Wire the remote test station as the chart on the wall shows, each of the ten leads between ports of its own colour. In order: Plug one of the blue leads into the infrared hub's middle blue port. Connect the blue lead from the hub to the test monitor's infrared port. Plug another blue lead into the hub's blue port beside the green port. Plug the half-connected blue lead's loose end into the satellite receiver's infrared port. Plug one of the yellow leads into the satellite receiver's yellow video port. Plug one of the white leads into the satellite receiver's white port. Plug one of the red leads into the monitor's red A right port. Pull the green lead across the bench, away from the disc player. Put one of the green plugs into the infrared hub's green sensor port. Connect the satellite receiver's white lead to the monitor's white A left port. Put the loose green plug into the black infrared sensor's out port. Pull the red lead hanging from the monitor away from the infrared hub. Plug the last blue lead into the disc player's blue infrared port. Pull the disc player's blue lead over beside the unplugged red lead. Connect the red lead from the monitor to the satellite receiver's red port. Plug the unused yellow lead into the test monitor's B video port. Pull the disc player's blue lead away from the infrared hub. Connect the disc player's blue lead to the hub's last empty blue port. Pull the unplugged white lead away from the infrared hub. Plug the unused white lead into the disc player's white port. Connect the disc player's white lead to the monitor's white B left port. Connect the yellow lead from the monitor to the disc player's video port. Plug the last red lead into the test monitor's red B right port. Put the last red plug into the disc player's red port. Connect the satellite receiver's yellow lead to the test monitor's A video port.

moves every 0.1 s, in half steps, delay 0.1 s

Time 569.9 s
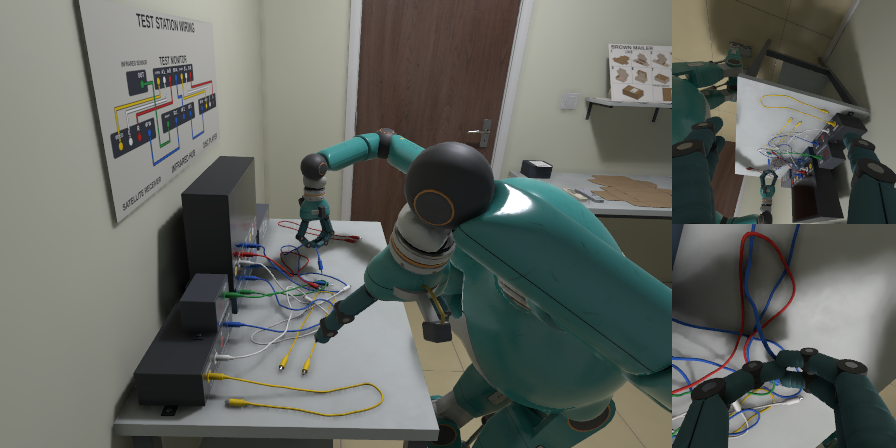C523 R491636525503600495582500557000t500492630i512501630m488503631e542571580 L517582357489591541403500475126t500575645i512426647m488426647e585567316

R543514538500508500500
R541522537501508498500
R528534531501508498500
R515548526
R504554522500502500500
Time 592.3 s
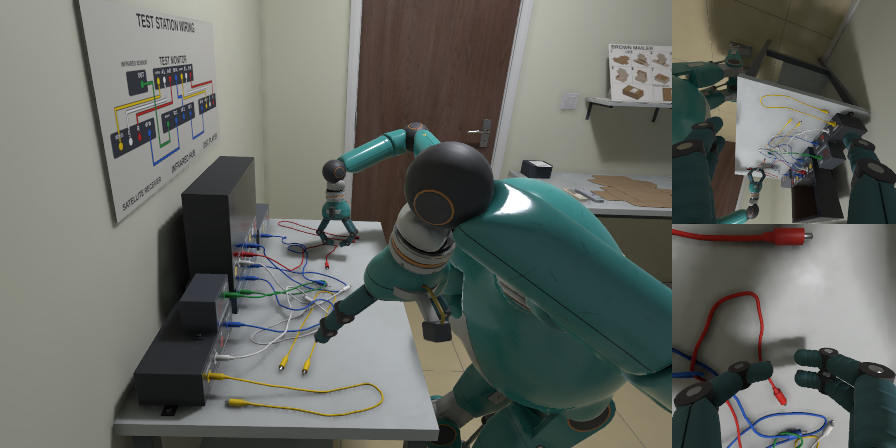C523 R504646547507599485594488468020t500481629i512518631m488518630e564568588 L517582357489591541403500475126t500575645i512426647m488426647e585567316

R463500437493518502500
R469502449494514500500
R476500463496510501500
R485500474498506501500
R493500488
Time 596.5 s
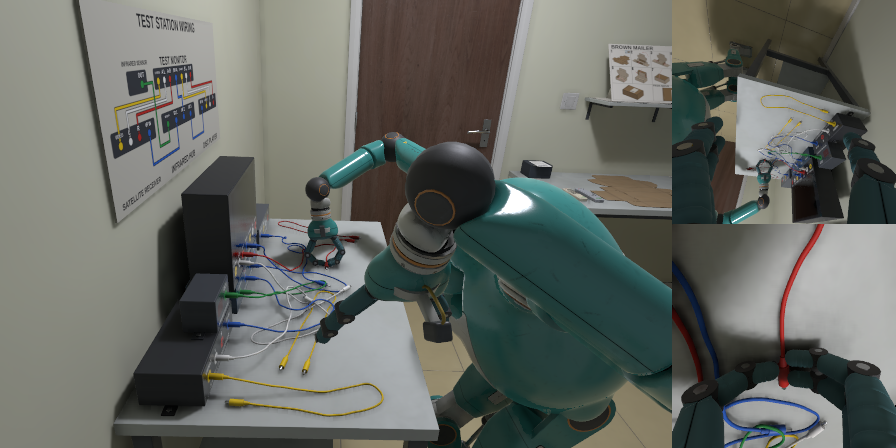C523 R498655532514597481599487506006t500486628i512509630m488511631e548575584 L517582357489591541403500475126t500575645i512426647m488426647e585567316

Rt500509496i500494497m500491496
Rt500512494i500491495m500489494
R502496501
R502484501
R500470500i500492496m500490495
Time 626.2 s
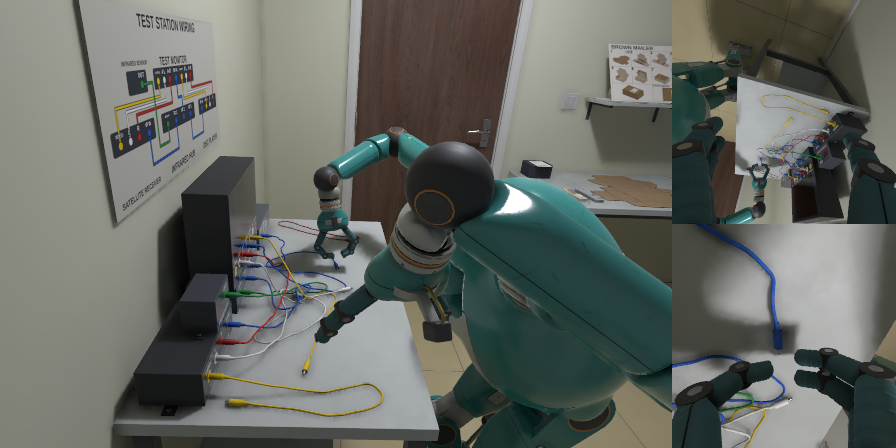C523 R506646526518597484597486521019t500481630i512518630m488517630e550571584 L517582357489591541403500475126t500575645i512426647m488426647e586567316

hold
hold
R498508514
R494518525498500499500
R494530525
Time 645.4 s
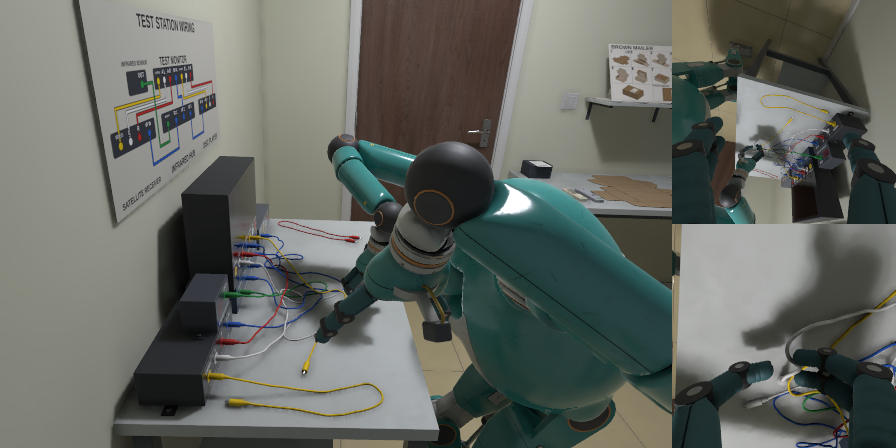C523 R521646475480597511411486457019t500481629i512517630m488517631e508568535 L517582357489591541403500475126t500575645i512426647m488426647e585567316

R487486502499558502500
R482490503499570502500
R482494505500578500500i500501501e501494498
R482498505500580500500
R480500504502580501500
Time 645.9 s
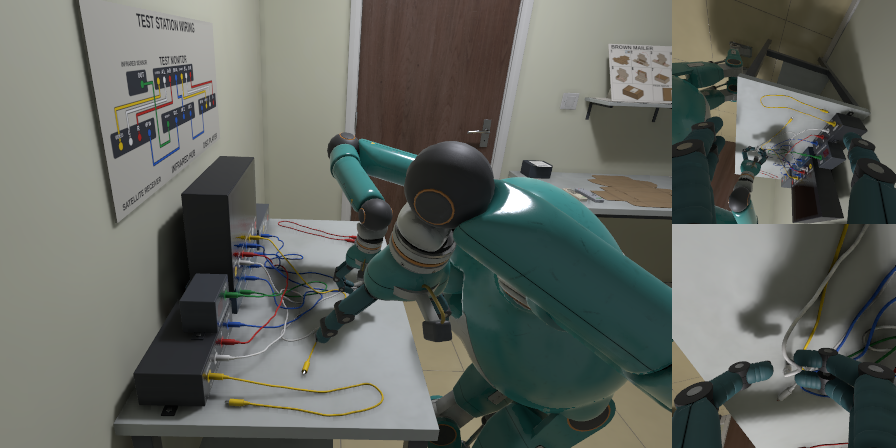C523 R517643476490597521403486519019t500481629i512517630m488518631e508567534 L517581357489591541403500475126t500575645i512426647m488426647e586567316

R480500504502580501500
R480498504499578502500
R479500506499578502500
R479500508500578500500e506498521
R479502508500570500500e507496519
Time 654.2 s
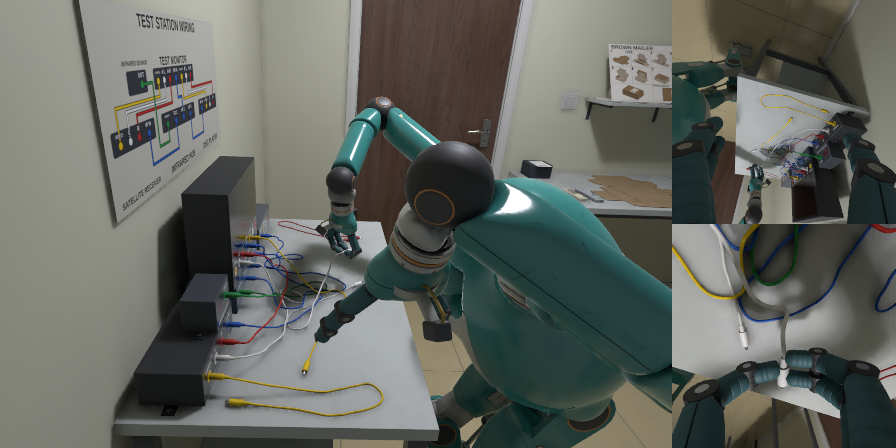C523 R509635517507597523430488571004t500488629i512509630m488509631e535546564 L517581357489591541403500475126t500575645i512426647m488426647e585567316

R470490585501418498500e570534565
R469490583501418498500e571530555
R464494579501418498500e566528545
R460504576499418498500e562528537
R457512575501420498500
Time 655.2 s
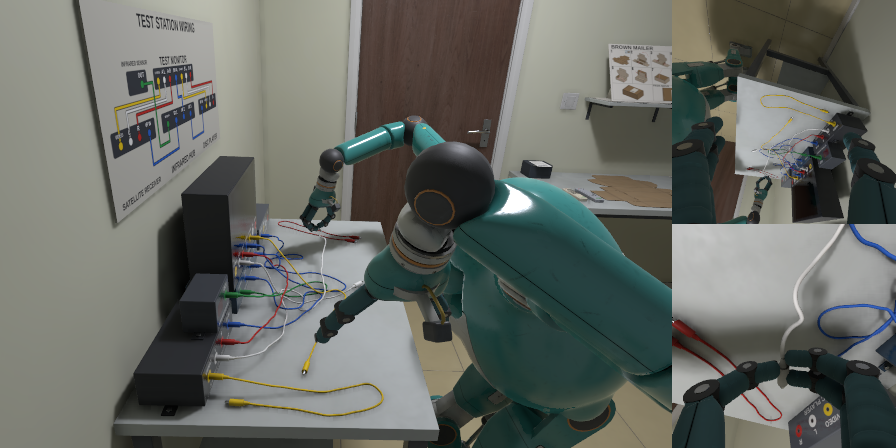C523 R486637561480598509428491432004t500488629i512509630m488509632e564562587 L517582357489591541403500475126t500575645i512426647m488426647e585567316

R447516578502428501500
R447518580502432501500t500512492m500488493
R446520576502438501500t500510494i500493496m500489494
R447520572502446501500t500509495m500490495
R446520555502456501500
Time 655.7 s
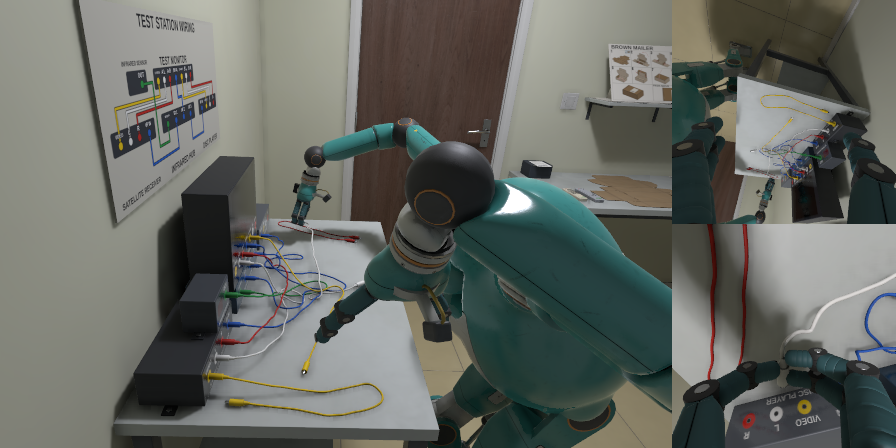C523 R472642582479598496485492402004t500488629i512509630m488509632e556563585 L517582357489591541403500475126t500575645i512426647m488426647e585567316

R448524534501468502500
R453520517501482502500
R462512507
R476504503
R491502502502500501500
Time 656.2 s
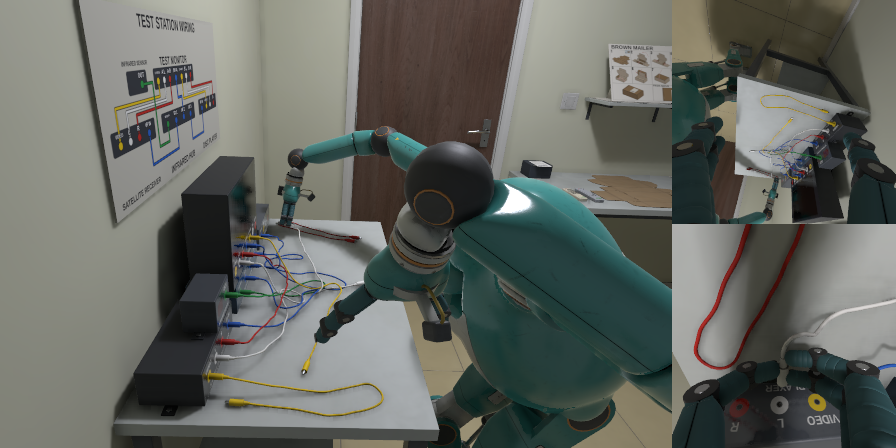C523 R459647591480598491510492401004t500488630i512509630m488509632e540570578 L517582357489591541403500475126t500575645i512426647m488426647e585567316

hold
hold
hold
hold
hold
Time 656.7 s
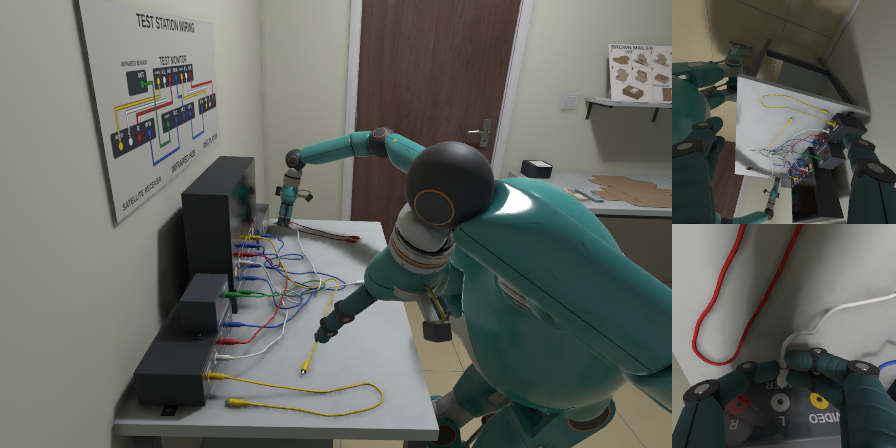C523 R458647591480598491510493401004t500488630i512509630m488509632e539570578 L517582357489591541403500475126t500575645i512426647m488426647e585567316

hold
hold
hold
hold
hold
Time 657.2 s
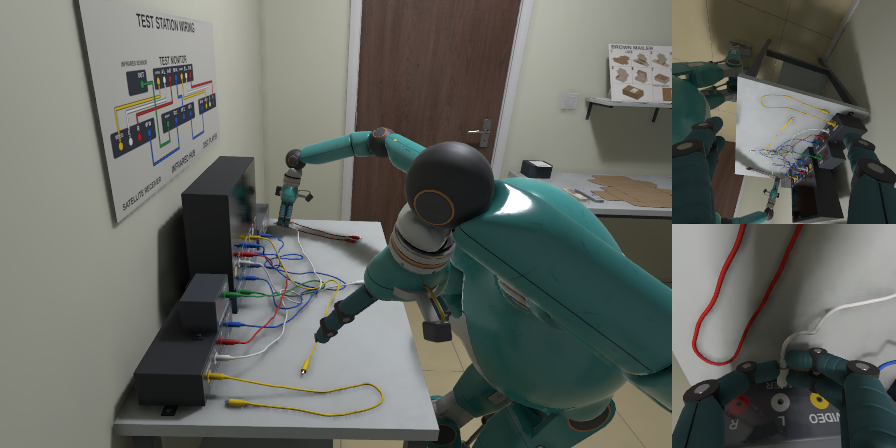C523 R458647591480598491510493401004t500488630i512509630m488509632e539570578 L517582357489591541403500475126t500575645i512426647m488426647e585567316

hold
hold
hold
hold
hold
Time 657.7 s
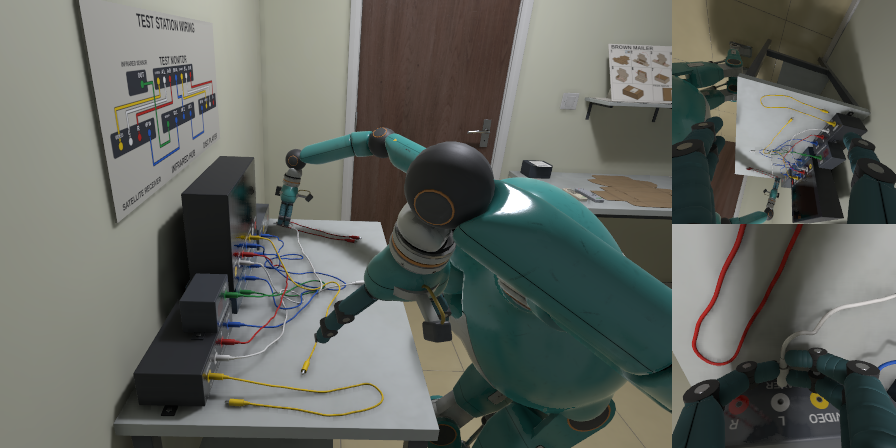C523 R458647591480598491510493401004t500488630i512509630m488509632e539570578 L517582357489591541403500475126t500575645i512426647m488426647e585567316

hold
R489498501t500511494i500492496m500489494
R480496502t500512493
R477498501m500488493
R477498499i500491495
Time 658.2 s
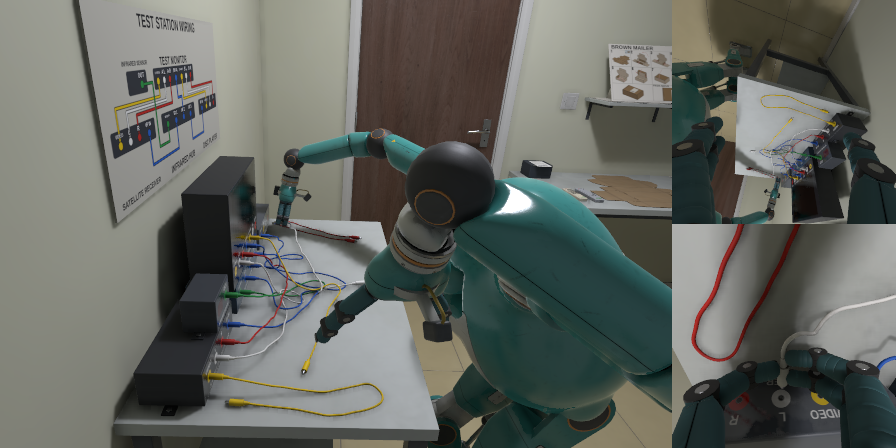C523 R456647591480598491510493401004t500488630i512509630m488509632e537571576 L517582357489591541403500475126t500575645i512426647m488426647e585567316

R483500501
R489500501
R492500500
R490500499
R489500501
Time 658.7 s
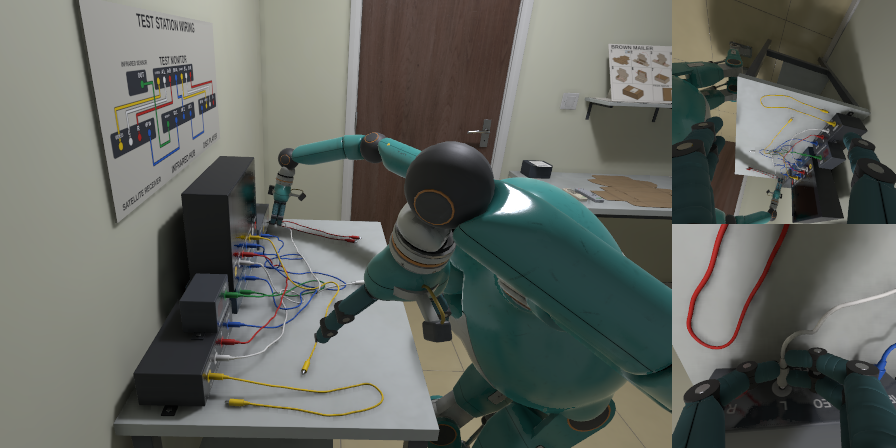C523 R451647591480598491510493401004t500488630i512509630m488509632e532573573 L517582357489591541403500475126t500575645i512426647m488426647e585567316

R485498500
R484498499t500513491i500490494m500487492
R482498499t500515490i500489493m500485491
R482498499t500516489i500488493m500484490
R484498499
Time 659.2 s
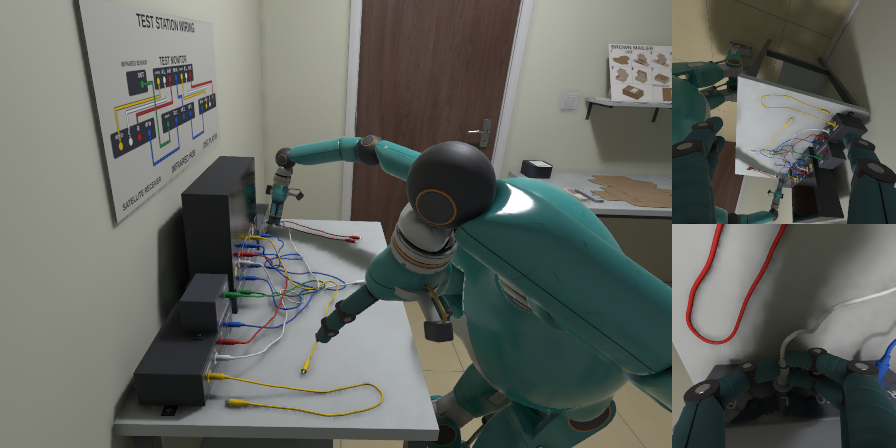C523 R450647592481598491509493401004t500488630i512508630m488510632e529575571 L517581357489591541403500475126t500575645i512426647m488426647e585567316

R490498499
R499500498
R499500498
hold
hold
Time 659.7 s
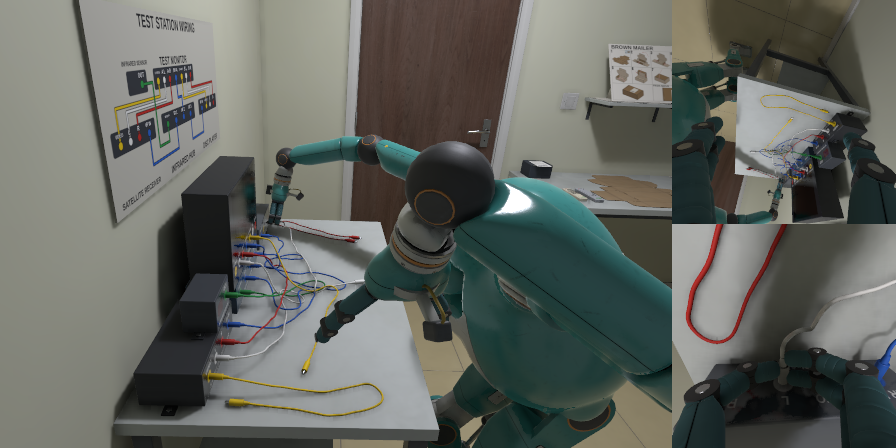C523 R450647592480598492510493401004t500488630i512508630m488510632e530575572 L517582357489591541403500475126t500575645i512426647m488426647e585567316

R490500497
R486500498
R482498497
R480498496
R482498499
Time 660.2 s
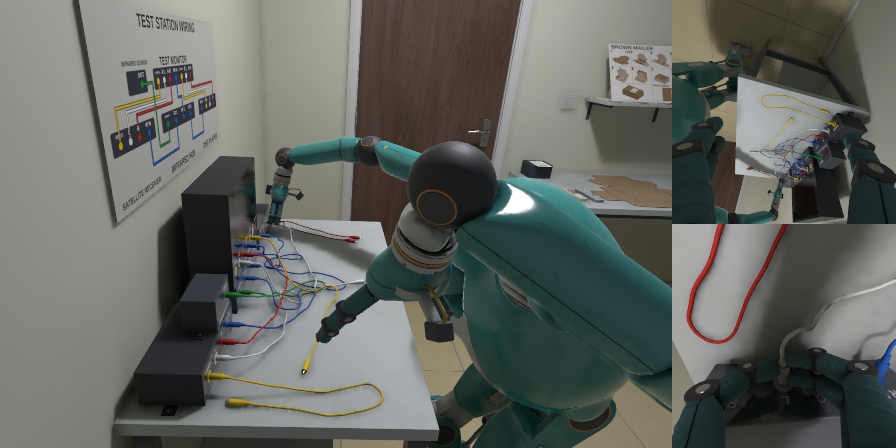C523 R450647592481598492509493401004t500488630i512508630m488510632e529576571 L517581357489591541403499475126t500575645i512426647m488426647e585567316

R482498499
R482500499
R484502497
R491502495
R499500496
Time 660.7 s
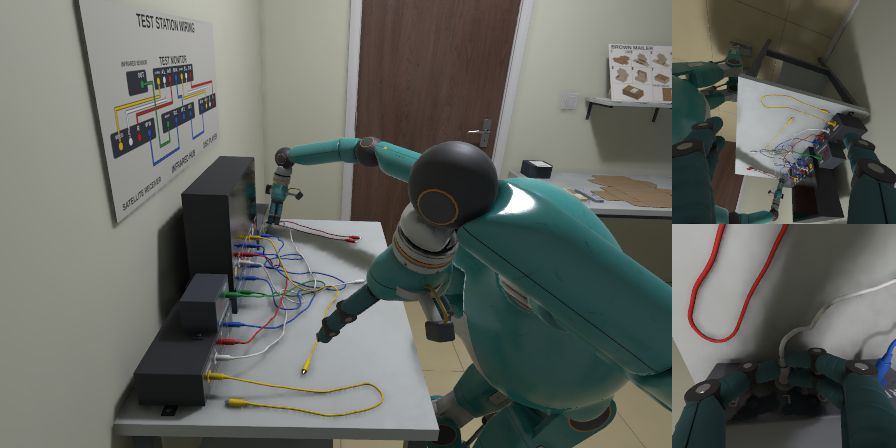C523 R449647592480598491510493401004t500488630i512508630m488511632e529576571 L518581357489591541403499475126t500575645i512426647m488426647e585567316

R499500496
hold
hold
R490500497
R485500495
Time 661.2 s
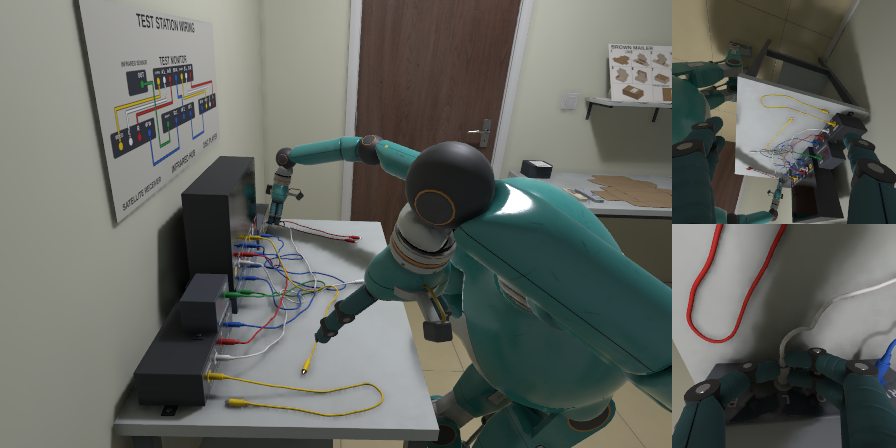C523 R450647592480598492509493401004t500488630i512508630m488510632e530575572 L517582357489591541403500475126t500575645i512426647m488426647e585567316

R483500495
R481498494
R482498497
R482498499
R482500499
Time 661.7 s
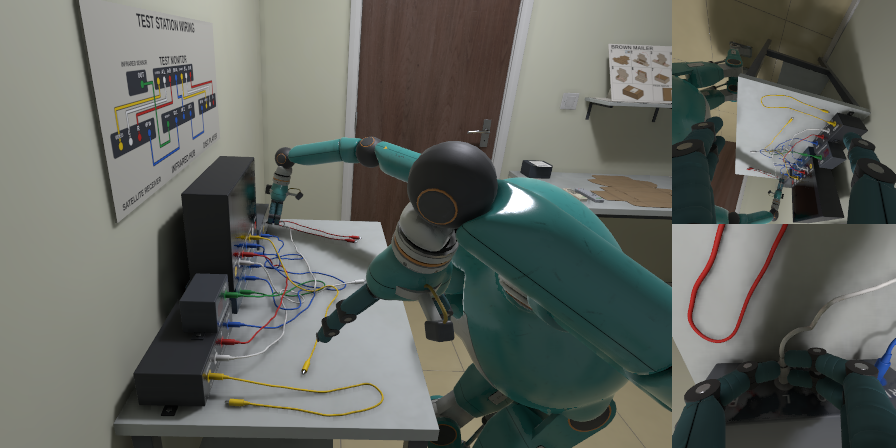C523 R449647592481598492509493401004t500488630i512508630m488510632e529576571 L518581357489591541403499475126t500575645i512426647m488426647e585567316

R482502497
R491502495
R497502495
R499502496
hold
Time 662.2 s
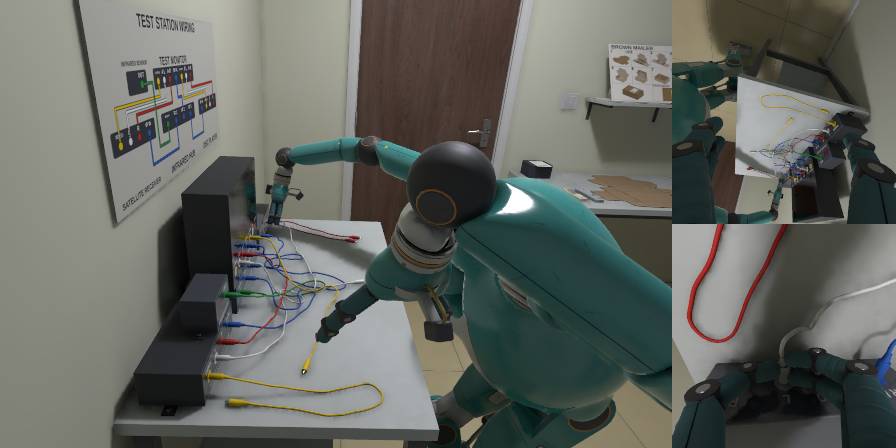C523 R449647592480598492509493401004t500488630i512508630m488510632e530575572 L517582357489591541403500475126t500575645i512426647m488426647e585567316

hold
R520502498500504506500e533476522 Le500500500
R539504495501508511500
R535504496499508510500
R513500498500506508500t500513491i500491495m500486492
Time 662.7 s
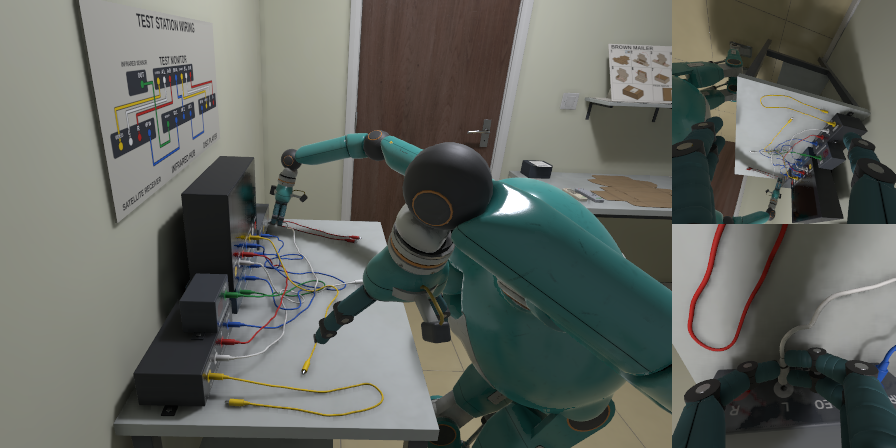C523 R453647591475597493507494400003t500488630i512508630m488510632e538571577 L517582357489591541403500475126t500575645i512426647m488426647e585567316

R501500498499504504500t500512492m500487492
hold
hold
hold
R498500501501498504500
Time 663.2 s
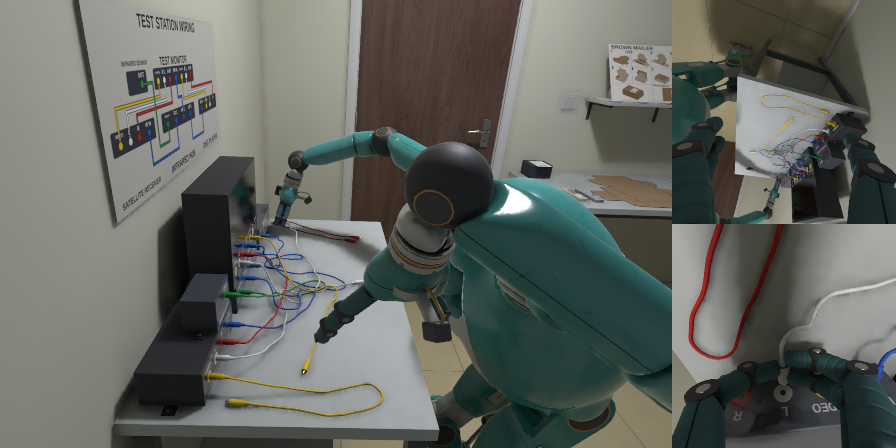C523 R455647591471595493504494400004t500488630i512508630m488510632e542570579 L517582357489591541403500475126t500575645i512426647m488426647e585567316

R493500502500496508500
R489500501500496506500
R489498501
R489500501
R492500500
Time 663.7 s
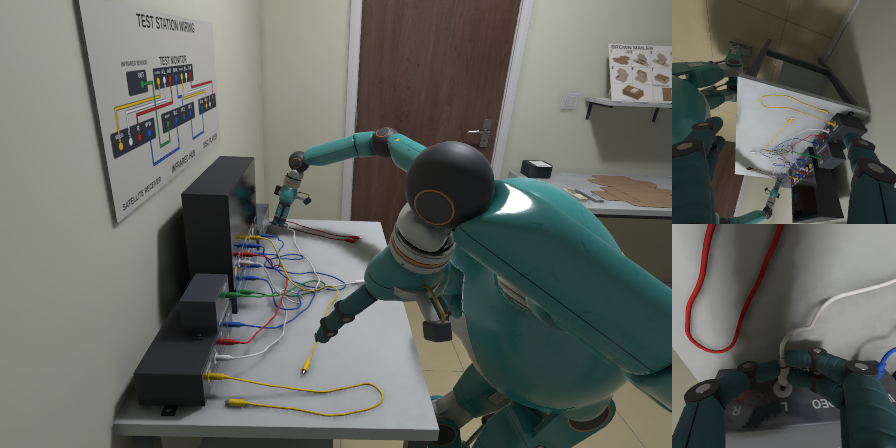C523 R453647591467594493506494400004t500488630i512508630m488510632e542570579 L517582357489591541403500475126t500575645i512426647m488426647e585567316

R492500500
R491500502
R492500500
R492500500
hold
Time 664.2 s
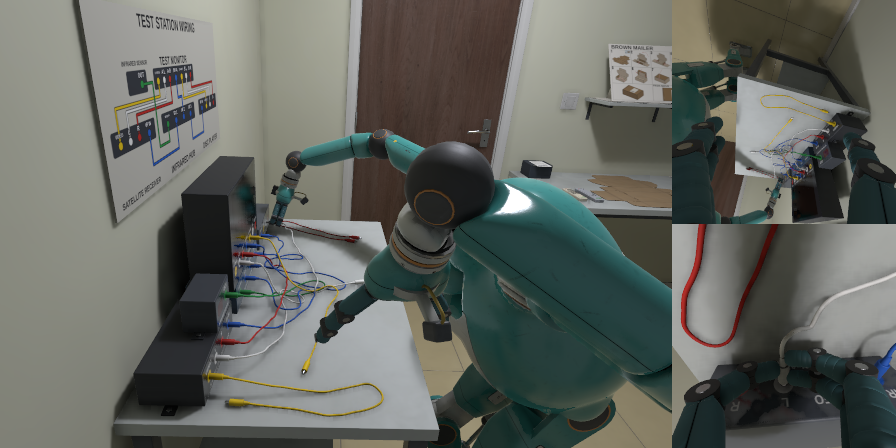C523 R450647591468594493506494400004t500488630i512508630m488510632e539571578 L517582357489591541403500475126t500575645i512426647m488426647e585567316

R496498499499500502500t500513491m500486492
Rt500514490i500490494m500485491
Rt500516489i500489493m500484490
Ri500488493m500483490
R494498500
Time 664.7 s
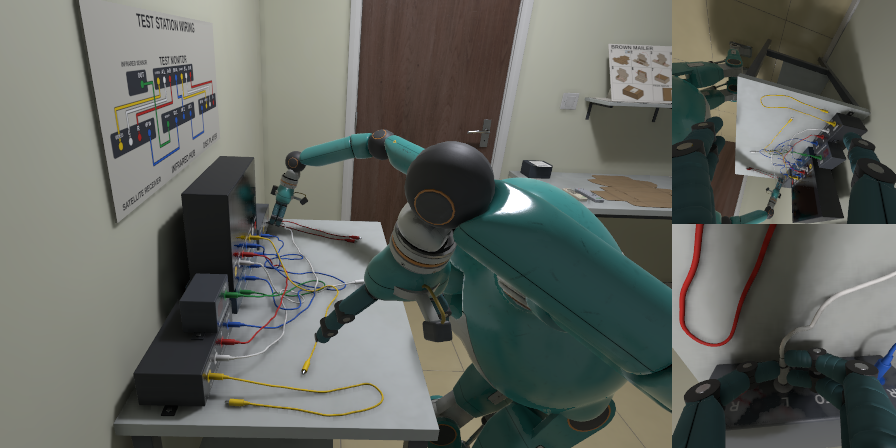C523 R450647591467594492506494400004t500488630i512508630m488510632e539572578 L517582357489591541403500475126t500575645i512426647m488426647e585567316

R492498500
R488498498
R484496499
R484496499
hold
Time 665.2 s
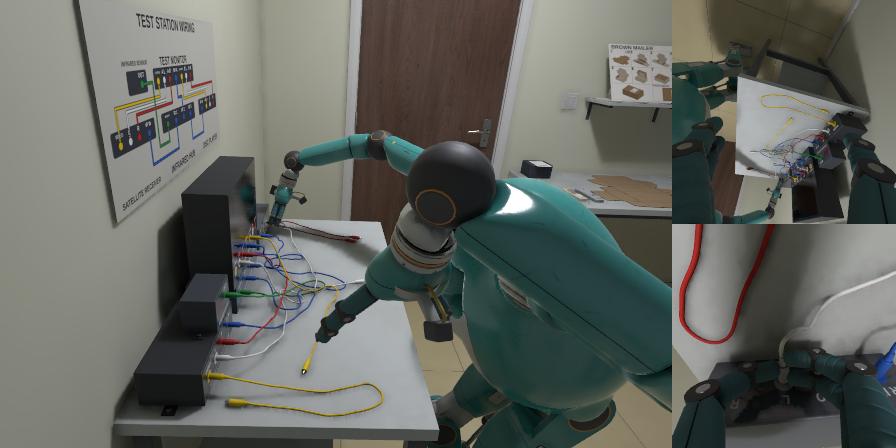C523 R449647592468594492506494400003t500488630i512508630m488510633e538572577 L517582357489591541403500475126t500575645i512426647m488426647e585567316

R494498498
R501498498
R502500499
R501500498
hold
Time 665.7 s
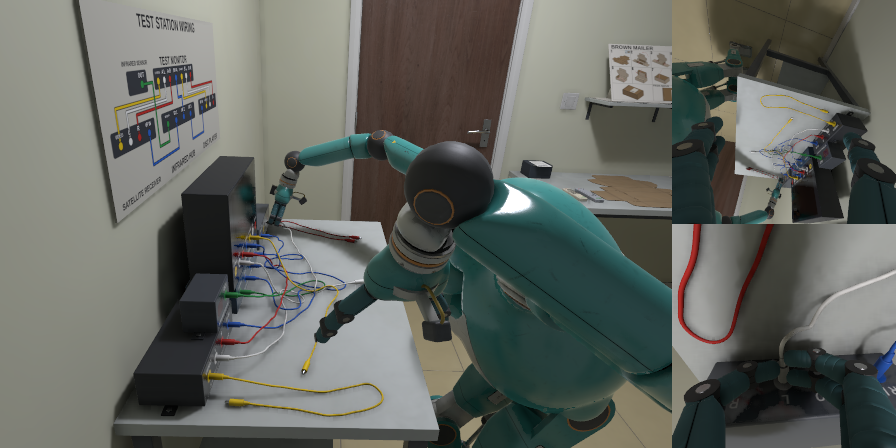C523 R449647592467594492506494400003t500488630i512508630m488510633e538572578 L517582357489591541403500475126t500575645i512426647m488426647e585567316

hold
R492500498
R486498498
R484498499
R482498499
R484496499
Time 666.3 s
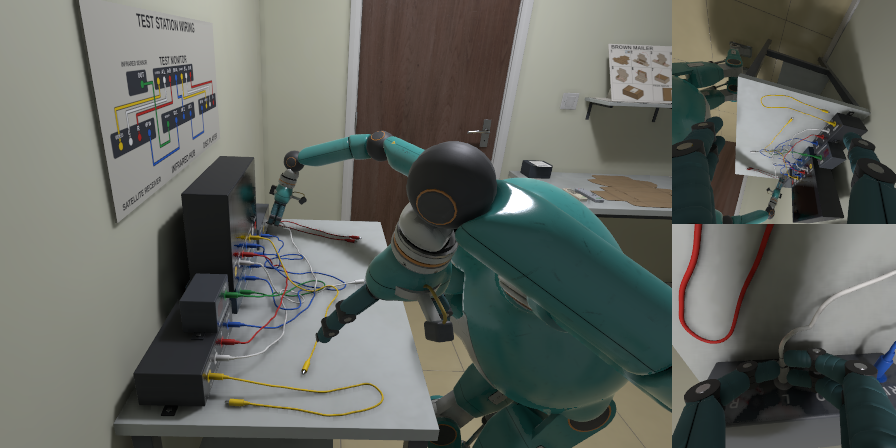C523 R449647592468594492506494400003t500488630i512508630m488510633e537573577 L517581357489591541403500475126t500575645i512426647m488426647e585567316

R485496500
R490498499
R490500499
R498500499
R505498497
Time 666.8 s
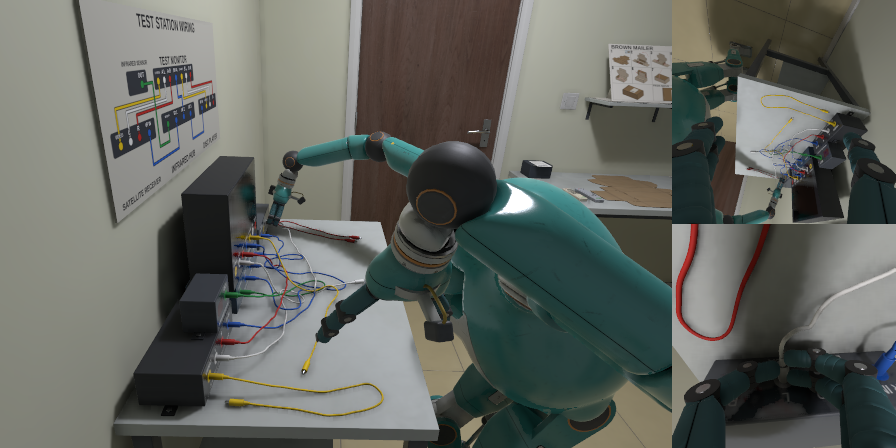C523 R448647592468594492506494400003t500488630i512508630m488510633e536573576 L517581357489591541403500475126t500575645i512426647m488426647e585567316

R507498498
Ri500489494m500484490
R504500499t500517488i500488493m500483489
hold
hold
